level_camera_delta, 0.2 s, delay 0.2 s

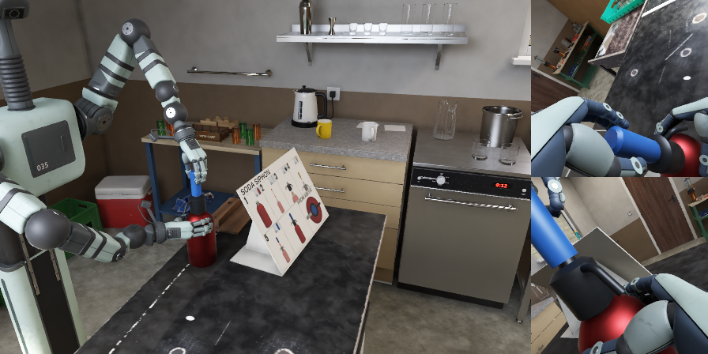R -230 630 1128, 41 14 90, 91 0 -42, 74, tips 15 -1 105, 19 82 105, 5 89 105, -10 91 102. L -226 492 1135, -2 100 1, -66 -2 75, 36, tips 13 -15 105, 20 -64 106, 5 -64 105, -9 -34 55. Base. Camera 788, -1 40 92, 100 2 0

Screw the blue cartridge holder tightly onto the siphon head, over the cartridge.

R500505499499500501485t494534497i497486501m500490501r501489503 L503500500501405499499t500500500i500500500m500500500r500500500 B500500500
